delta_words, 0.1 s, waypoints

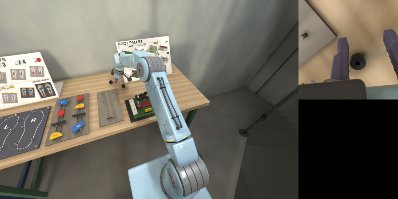R -246 530 684, -37 93 6, 13 -1 99, 42. Camera 1447, 0 73 69, 100 0 0

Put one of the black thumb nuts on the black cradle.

R left 21 down 8 away 17 cw 3 tipleft 2
